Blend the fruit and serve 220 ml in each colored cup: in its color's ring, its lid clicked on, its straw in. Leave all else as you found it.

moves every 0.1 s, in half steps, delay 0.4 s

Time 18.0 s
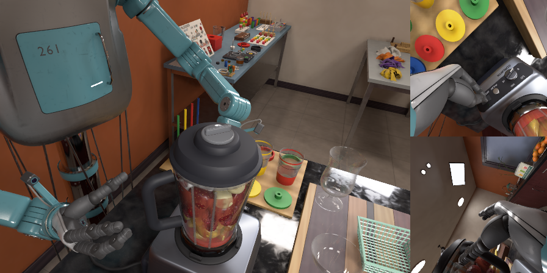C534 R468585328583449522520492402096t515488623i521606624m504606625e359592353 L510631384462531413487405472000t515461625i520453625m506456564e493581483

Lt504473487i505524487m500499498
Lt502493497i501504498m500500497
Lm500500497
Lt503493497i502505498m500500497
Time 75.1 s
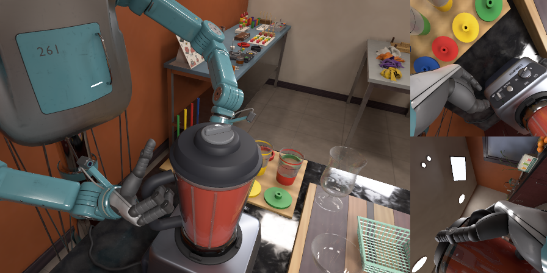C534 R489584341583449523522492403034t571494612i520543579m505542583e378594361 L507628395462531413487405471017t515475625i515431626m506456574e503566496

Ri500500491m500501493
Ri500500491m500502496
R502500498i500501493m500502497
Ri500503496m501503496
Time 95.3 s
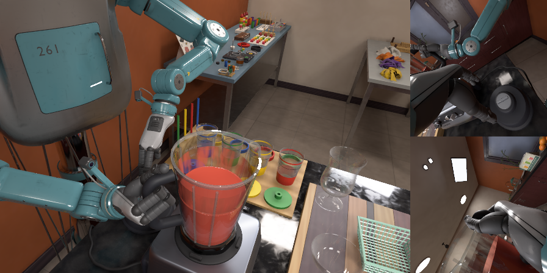C534 R490582340581446524522491403000t550555615i521540565m506540565e380593359 L470621395498600496515504599089t516505625i521400626m504401626e506564486

L548502526491464507500
L548502526489464507500
L548502526489464507500
L546502526489464507500
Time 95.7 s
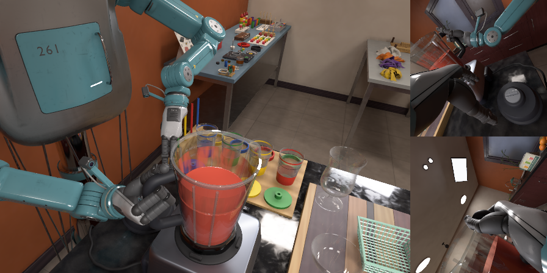C534 R490582340581447524522491403000t550555615i521540565m506540565e380593359 L480620400494599487487512598091t516506625i521400626m504400625e504564499

R503502494 L546502524489464509500
R499490492502502504500 L546502524491464509500
R499468494501500506500 L548502526491464507500e488496527
R502438500495494510500 L544502526489464507500
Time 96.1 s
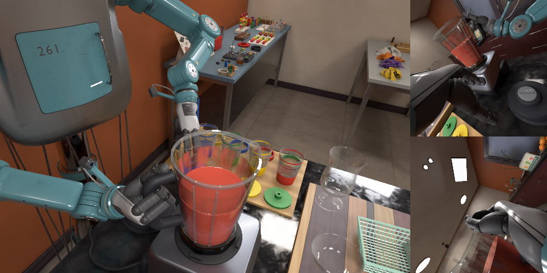C534 R490582340581447524522491403000t550555615i521540565m506540565e380593359 L490620406494597477460519590092t516506625i521400626m504400625e500565509

R501418506489490513500t479509497m500500499 L541500528489464507500
R497416516487486513500t478508497i500503496 L539498529491464507500
R500428524489484511500t478509497i499503496m500500498 L541500528491462507500
R505440530491484509500t479513496i499504497 L545502528489462507500
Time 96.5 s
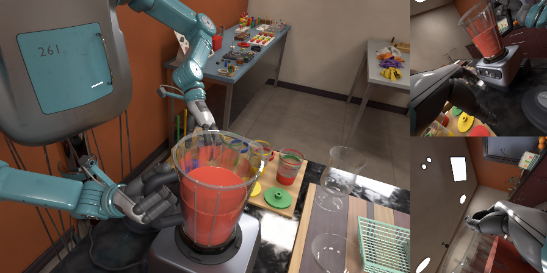C534 R491580340582448525525492403000t548555616i521540566m505540565e378594358 L503620412495594467434522572092t516506625i521400626m504400625e496564518

R505454530495484507500t480517494i499504498m500502497 L545502528489464507500
R500466528494486505500i500505499m500503498 L543500528491464507500
R497476528492486505500 L541500528491464507500
R496480526494486505500 L543500526491464507500e494504503
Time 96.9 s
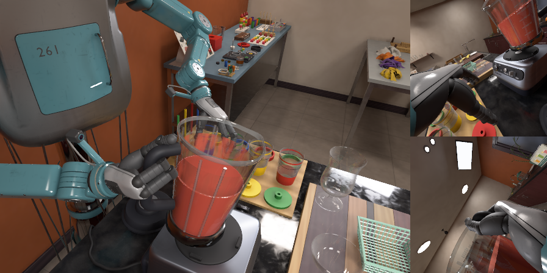C534 R491568344584462538536487408000t545551617i520539565m505539564e372593355 L512620418500591459416522549092t516506625i521400626m504400625e492565522

R497484528495486507500 L543500526489464507500e496504500
R497488530493486507500 L543500528489464507500
R497492532493486507500 L541502528491464507500
R497490532493486507500 L543500526491464507500
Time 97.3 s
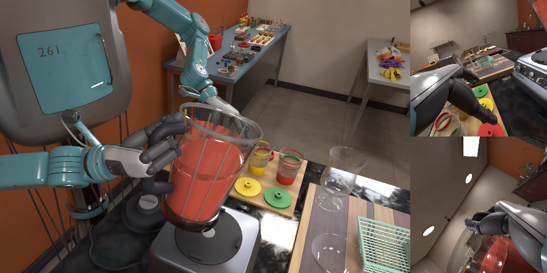C534 R492564349582470548546485412000t546552617i520539566m505540564e371592354 L520620423506588453406521526092t516506625i521400626m504400625e491566523

R497492530493486507500 L543500526489464507500
R497492530493486507500 L543500526489464507500
R497492530493486509500 L543500526491464507500
R497490530493486509500 L543500526491464507500
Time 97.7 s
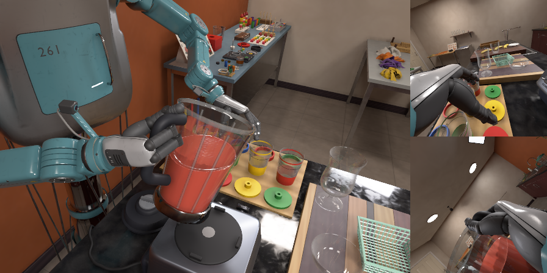C534 R491564356578480559557484419000t546552617i520539566m505540564e370592352 L532620429516584449401515495092t516506625i521400626m504400625e489568523

R497492530493486509500 L541502527489464507500e501512484
R497492528491486509500 L543506526491464507500e500514482
R498492526491486509500 L536520521492470505500e496520478
R498494524493488507500i501503497m501501500 L521540514494480503500e490524481
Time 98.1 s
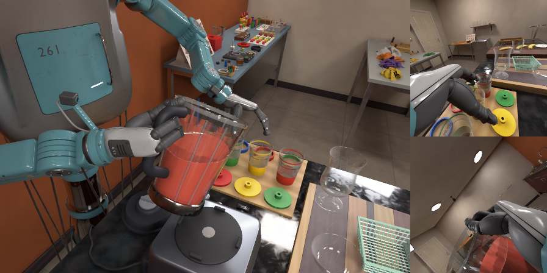C534 R491565362574489567565484426000t546552617i520539566m505540564e370591351 L541620434524582448405509471092t516506625i521400626m504400625e488570522

R497494516494492505500i502503498m501501499 L509540507496490502500
R497494508 L500522504
Ri502504498m501502498
Rm500503497
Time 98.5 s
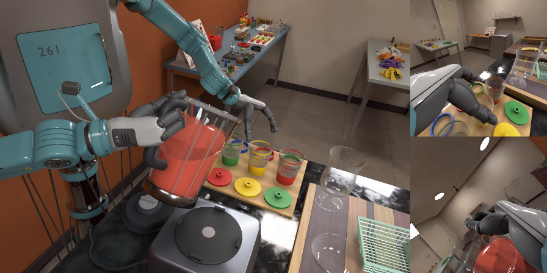C534 R490565368567498574573485434000t546552617i520539566m505540564e371589348 L550622439533579449415501447092t516506625i521400626m504400625e488573518

Ri500504498
hold
hold
hold
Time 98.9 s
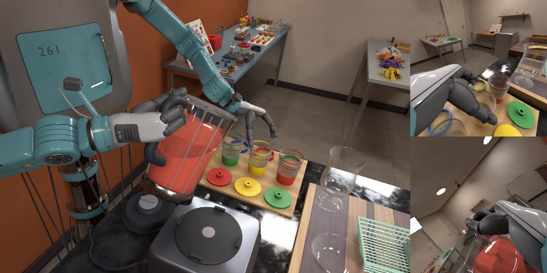C534 R490565370564501577576485437000t546553617i521539566m506540565e371588347 L551628440534579449417499444092t516506625i521400626m504400625e487576516

hold
L498498502
R496492502 L496496504
hold
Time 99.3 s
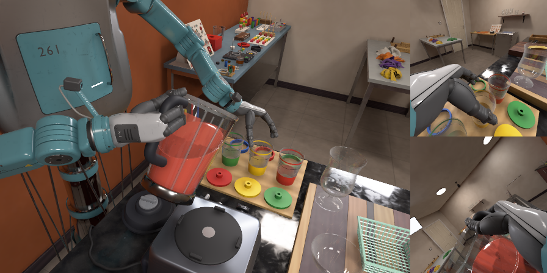C534 R490565370564501577576485437000t546553617i520539566m505540564e371588347 L551628440534579449417500444092t516506625i521400626m504400625e487576516

L496498502
hold
hold
hold
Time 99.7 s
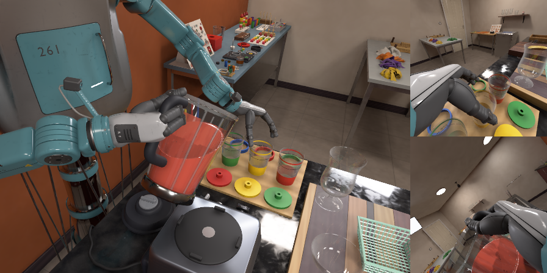C534 R490565370564501577576485437000t546553617i520539566m505540564e371588348 L551627440534579449417500444092t516506625i521400626m504400625e487576517

hold
hold
hold
hold
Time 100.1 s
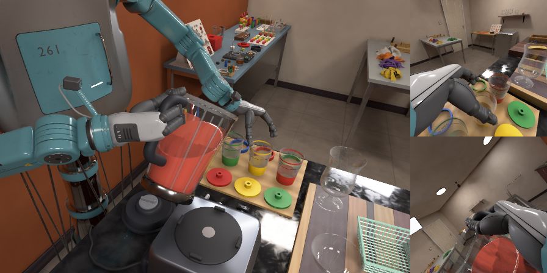C534 R490565370564501577576485437000t546553617i521539566m505540564e371588348 L551627440534579449417500444092t516506625i521400626m504400625e486576517

hold
hold
hold
hold
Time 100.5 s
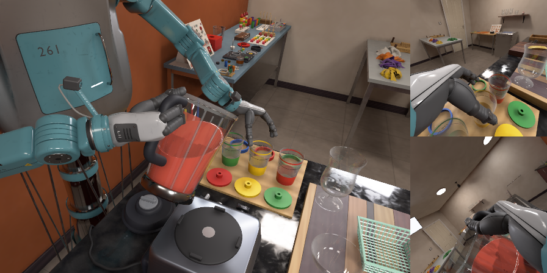C534 R490565370564501577576485437000t546553617i521539566m505540564e371588348 L551627440534579449417500444092t516506625i521400626m504400625e486576517

hold
hold
hold
hold
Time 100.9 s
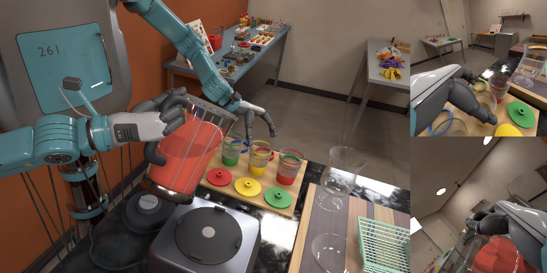C534 R490565370564501577576485437000t546553617i521539566m505540564e371588348 L551627440534579449417500444092t516506625i521400626m504400625e486576517

hold
hold
hold
hold
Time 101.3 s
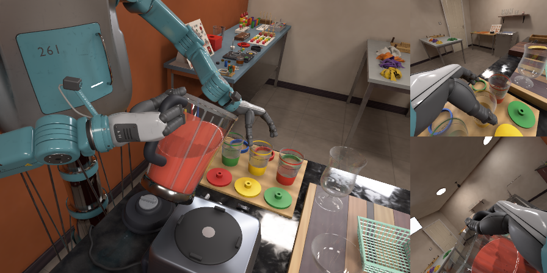C534 R490565370564501577576485437000t546553617i521539566m505540564e371588348 L551627440534579449417500444092t516506625i521400626m504400625e486576517

hold
hold
hold
hold
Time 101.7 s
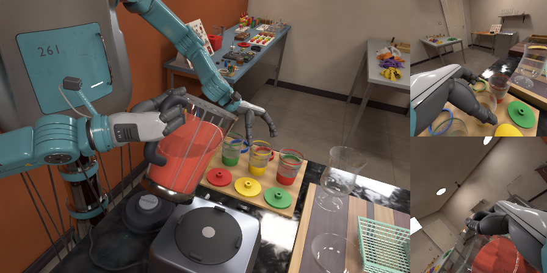C534 R490565370564501577576485437000t546553617i521539566m505540564e371588348 L551627440534579449417500444092t516506625i521400626m504400625e486576517

hold
hold
hold
L496524502
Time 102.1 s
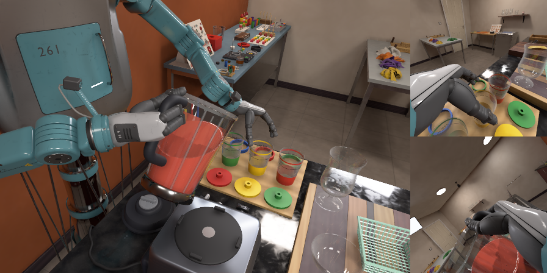C534 R490565370564501577576485437000t546553617i521539566m505540564e371588348 L551627440534579449417500444092t516506625i521400626m504400625e486576517

L494550503
L494558501
L496550502
L498530502
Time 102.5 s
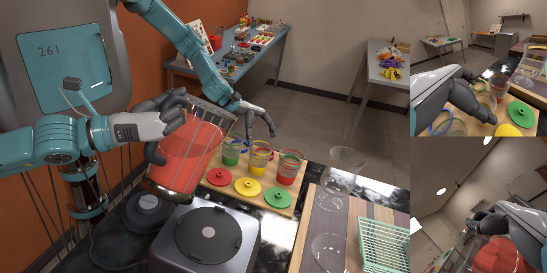C534 R490565370564501577576485437000t546553617i521539566m505540564e371588348 L551628440534579449417500444092t516506625i521400626m504400625e486576516

hold
hold
hold
Lt500496500i500505500m500505500
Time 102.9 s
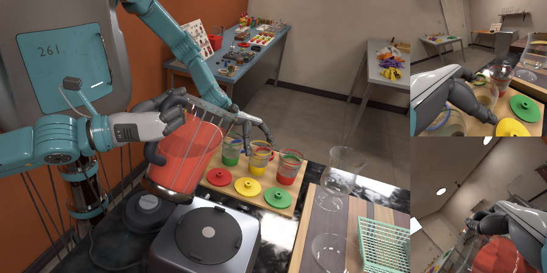C534 R490565370564501577576485437000t546553617i521539566m505540564e371588348 L550638440534579449417500444092t516506625i521400626m504400625e483580514

Lt500490500i500510500m500511500
Lt499489500i500511500m500512500
Lt499490500i500510500m500512500
Lt500491500i500509500m500505500
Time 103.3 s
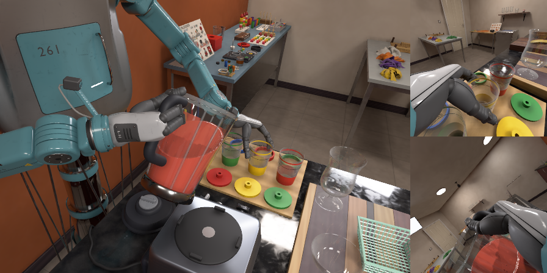C534 R490565370564501577576485437000t546553617i521539566m505540564e371588348 L550640440534579449417500444092t516506625i521400626m504400625e483581513

Lt500501500i500499500m501500500
Lt501494500i500502500m500501500
Lt501487500i500507500m500504499
Lt501480499i500512500m500506499
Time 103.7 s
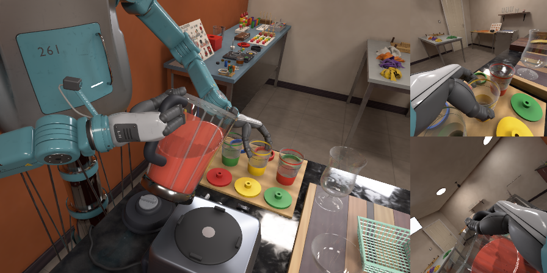C534 R490565370564501577576485437000t546553617i521539566m505540564e371588348 L550639440534579449417500444070t515496625i521411626m504412625e483581513

Lt501482499m500506499
Lt501481499i500513500m500508500
R498494500
Lm500508499
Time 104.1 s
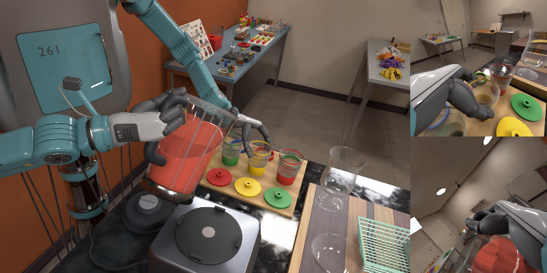C534 R490565370564501577576485437000t546553617i521539566m505540564e371588348 L550639440534579449417500444068t515495625i521411626m504412625e483581513

hold
hold
hold
hold
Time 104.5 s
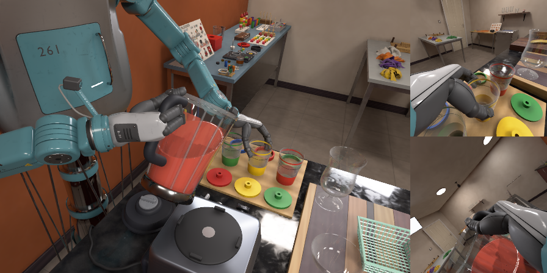C534 R490565370564501577576485437000t546553617i521539566m505540564e371588348 L550639440534579449417500444066t515494625i521412626m504413626e483581513

hold
L498466500e513484509
L496432498e520472518
L487414489500506498500e522466522
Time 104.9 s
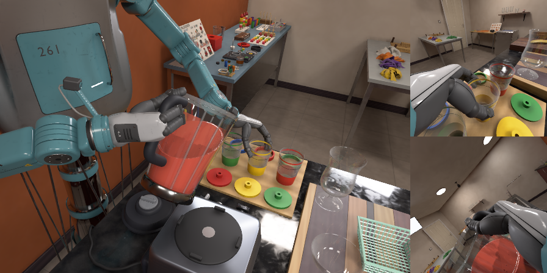C534 R490565370564501577576485437000t546553617i521539566m505540564e371588348 L550640440534579449417500444066t515494625i521412626m504413625e483581513

L476416476500516500500
L462432461500526500500
R498494500498500502500 L451452448500532500500
L447466443500534500500
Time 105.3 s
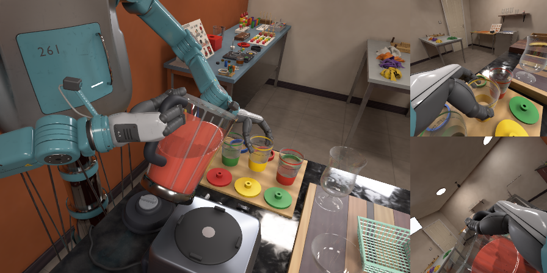C534 R490565370564501577576485437000t546553617i521539566m505540564e371588348 L550632440535579449417500444066t515494625i521412626m504413625e485578515

L447472443500536500500
L445472443500536500500e513492491
L445472443500536500500e515492487
L447472443498536500500e515496483
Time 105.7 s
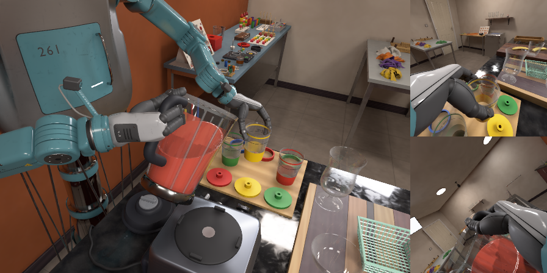C534 R490565370564501577576485437000t546553617i521539566m505540564e371588348 L542618432526579444409500458066t515494625i521412626m504413625e488573518

L447472441498534500500e512500479
R498492500 L447472441500534500500e514502475
L449472442500536500500e516500473
L453476450500532500500e514500475
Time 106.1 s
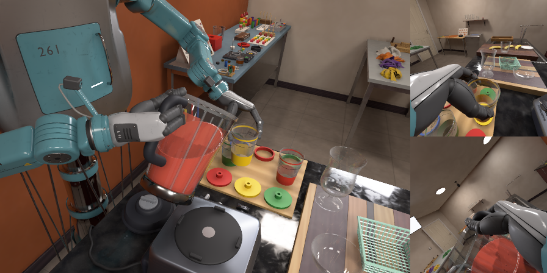C534 R490565370564501577576486437000t546553617i521539566m505540564e371588348 L530612419510579440401500484066t515494625i521412626m504413625e491572516

L460480459498526500500e512500477
L478488478
L491494493500504500500
hold
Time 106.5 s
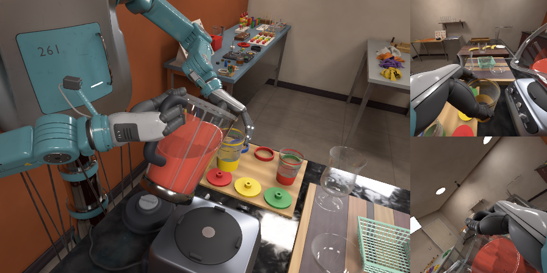C534 R490565370564502577576486437000t546553617i521539566m505540564e371589348 L519607406494579439400500510066t515494625i521412626m504413625e494572511

hold
hold
hold
hold
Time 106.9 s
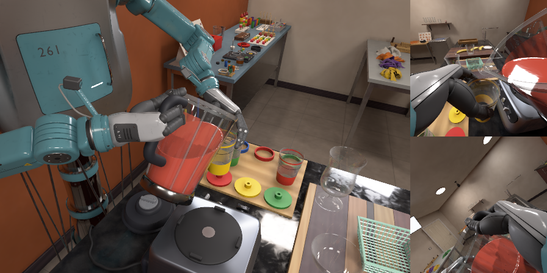C534 R490565370564501577576486437000t546553617i521539566m505540564e371589348 L513604400487579440402500522066t515494625i521412626m504413625e495572507

hold
hold
hold
R500494500498500500500
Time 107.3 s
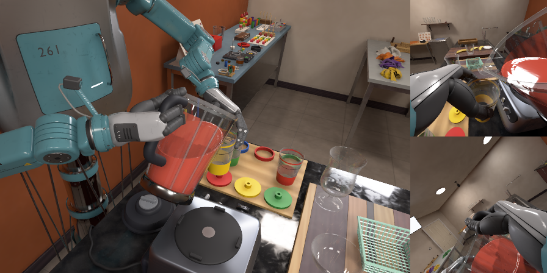C534 R490565370564501577576486437000t546553617i521539566m505540564e371589348 L513604400487579440402500522066t515494625i521412626m504413625e495572507

R500494502496502500500
R501494506492502503500
R501490508488500505500
R503488508487500507500
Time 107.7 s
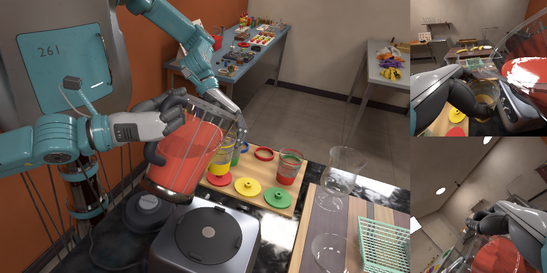C534 R490565370564501577576486437000t546553617i521539566m505540564e371589348 L513604400487579440402500522066t515494625i521412626m504413625e495572507

R505486508485502509500
R507486511485502509500
R507484513483502510500
R507486513483502510500
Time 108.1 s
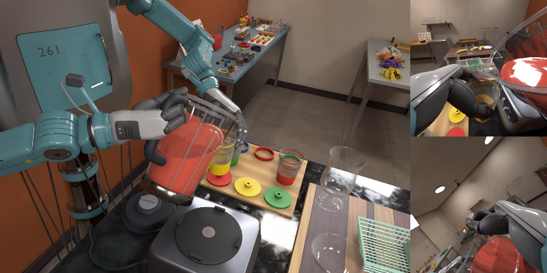C534 R490565371564506576576484437000t546553617i520539566m505540564e372590350 L513604400487579440402500522066t515494625i521412626m504413625e495572507

R505486510483502510500
R505484510485500509500
R503480508487500507500
R501482508489500507500
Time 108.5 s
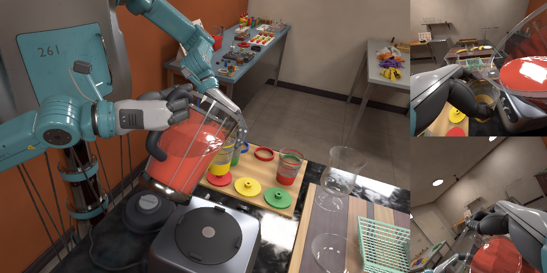C534 R492564374565519574576482438000t546553617i520539566m505540564e377590353 L513604400487579440402500522066t515494625i521412626m504413625e495572507

R501486506
R498490504494500505500
R498492500494500503500
hold
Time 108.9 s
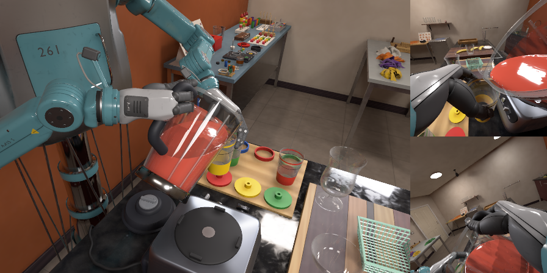C534 R494563375564528572577481439000t546553617i520540566m505540564e380590353 L513604400487579440402500522066t515494625i521412626m504413625e495572507

hold
R498492502494500505500
R498490504492500505500
R498488504492500505500
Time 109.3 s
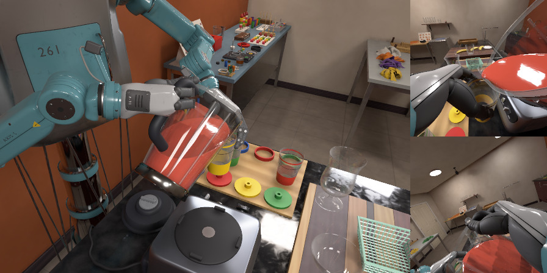C534 R494562376564530571577481439000t546553617i520540566m505540564e382589353 L513604400487579440402500522066t515494625i521412626m504413625e495572507

R498488504492500505500
R500488504492500505500
R500488502492500505500
hold
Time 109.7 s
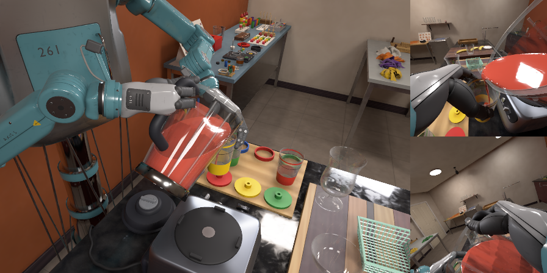C534 R494561376564531571577481439000t546553617i520540566m505540564e382589352 L513604400487579440402500522066t515494625i521412626m504413625e495572507

hold
L498498502
hold
hold
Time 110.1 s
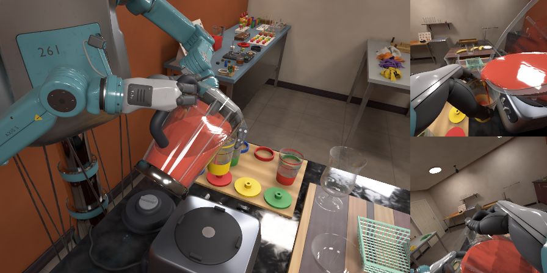C534 R495561377563534570577481439000t546553617i520540566m505540564e384588352 L513604400487579440402500522066t515494625i521412626m504413625e495572507

R498492502
R498490502494500505500
R498490504492498505500
R498488502
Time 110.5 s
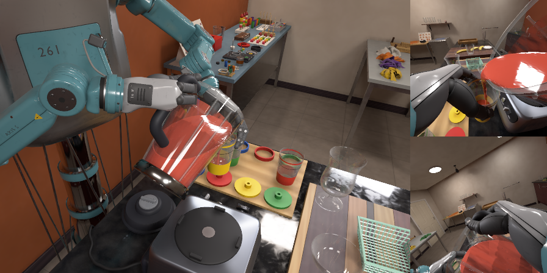C534 R495561377563534570577481439000t546553617i520540566m505540564e384588352 L513604400487579440402500522066t515494625i521412626m504413625e495572507

R498490502492500505500
R498490502
R498490502
hold
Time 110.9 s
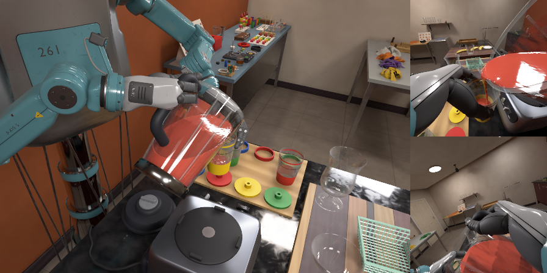C534 R495560377562535570578481440000t546553617i520540566m505540564e385588352 L513604400487579440402500522066t515494625i521412626m504413625e495572507

hold
hold
R498492502492500505500
R498490504
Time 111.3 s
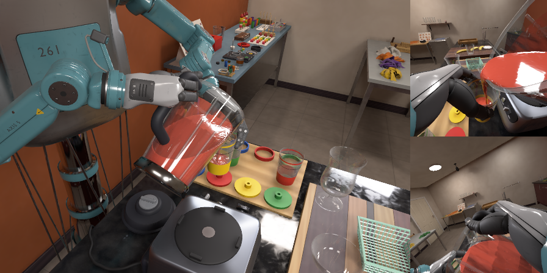C534 R495560377562537569578481440000t546553617i520540566m505540564e385587352 L513604400487579440402500522066t515494625i521412626m504413625e495572507

R498488504492500505500
R500490502492500505500
R500490502492500505500
R498492502492500505500
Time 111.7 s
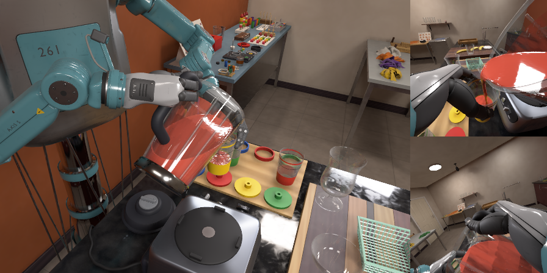C534 R496560377562538569578481440000t546553617i520540566m505540564e386587352 L513604400487579440402500522066t515494625i521412626m504413625e495572507

hold
hold
hold
R498490500
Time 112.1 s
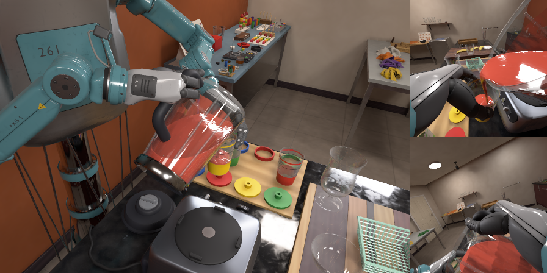C534 R496559378561540568578481440000t546553617i520540566m505540564e388586352 L513604400487579440402500522066t515494625i521412626m504413625e495572507

hold
hold
hold
hold
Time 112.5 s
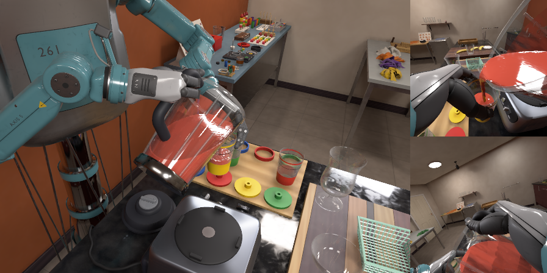C534 R496559378561540568578481441000t546553617i520540566m505540564e388586352 L513604400487579440402500522066t515494625i521412626m504413625e495572507

hold
hold
hold
hold
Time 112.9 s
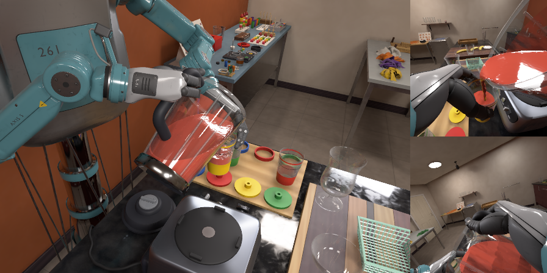C534 R496559378561540568578481441000t546553617i520540566m505540564e388586352 L513604400487579440402500522066t515494625i521412626m504413625e495572507

hold
hold
hold
R496494500
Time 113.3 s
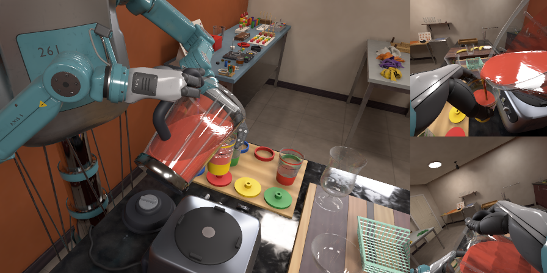C534 R496559378561540568578481441000t546553617i520540566m505540564e388586352 L513604400487579440402500522066t515494625i521412626m504413625e495572507

R491502495500500498500
R487510487505500493500
R484516483511500491500
R482514482513500489500
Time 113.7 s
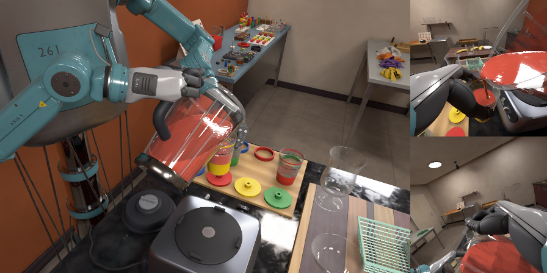C534 R496559378561540568578481441000t546553617i520540566m505540564e388586352 L513604400487579440402500522066t515494625i521412626m504413625e495572507

R485512485511500491500
R489506489507500493500
R491500495504500496500
R494498497502500498500
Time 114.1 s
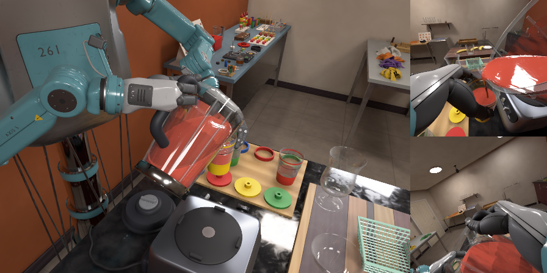C534 R495561376563532570577481439000t546553617i521540566m505540564e383589352 L513604400487579440402500522066t515494625i521412626m504413625e495572507

hold
hold
R498492500
hold
